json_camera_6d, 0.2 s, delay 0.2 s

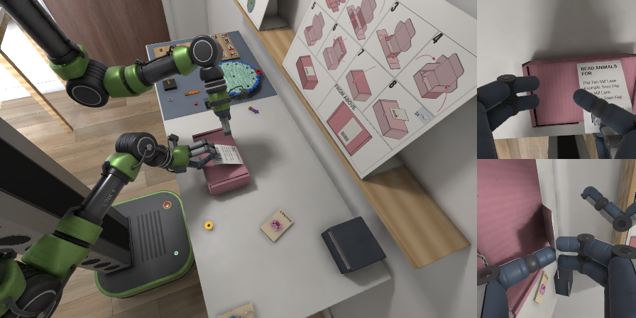R -73 -14 717, 89 -12 45, 30 -58 -75, 0, tips 0 -8 130, 12 7 130, -12 7 130. L -37 -108 749, 14 49 86, 19 84 -51, 35, tips 0 27 129, 12 -26 130, -12 -26 131. Base. Camera 723, 3 -53 -85
{"right": {"position": [-0.073, -0.014, 0.717], "rotation": [-0.349, -0.803, 0.483, 0.302, -0.584, -0.753], "gripper": 0.000, "thumb": [0.000, -0.008, 0.130], "index": [0.012, 0.007, 0.130], "middle": [-0.012, 0.007, 0.130]}, "left": {"position": [-0.037, -0.108, 0.749], "rotation": [0.972, -0.235, -0.020, 0.192, 0.838, -0.511], "gripper": 0.035, "thumb": [0.000, 0.027, 0.129], "index": [0.012, -0.026, 0.130], "middle": [-0.012, -0.026, 0.131]}, "base": [0.000, 0.000, 0.000]}

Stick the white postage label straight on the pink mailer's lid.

{"right": {"position": [-0.088, -0.004, 0.742], "rotation": [-0.350, -0.804, 0.481, 0.570, -0.590, -0.571], "gripper": 0.000, "thumb": [0.000, -0.008, 0.129], "index": [0.012, 0.007, 0.130], "middle": [-0.012, 0.007, 0.131]}, "left": {"position": [-0.038, -0.108, 0.749], "rotation": [0.972, -0.235, -0.020, 0.192, 0.838, -0.511], "gripper": 0.036, "thumb": [0.000, 0.027, 0.129], "index": [0.012, -0.026, 0.130], "middle": [-0.012, -0.025, 0.131]}, "base": [0.000, 0.000, 0.000]}
